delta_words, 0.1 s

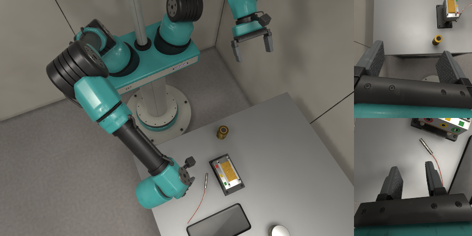R 20 844 137, 48 81 33, 74 -17 -65, 43. L 254 643 515, 31 63 -71, -95 17 -25, 94. Camera 1783, -1 92 40, 100 1 0

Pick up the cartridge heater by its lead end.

R right 39 down 24 away 2 tipaway 3 ccw 8 tipleft 3 L right 0 tipaway 0
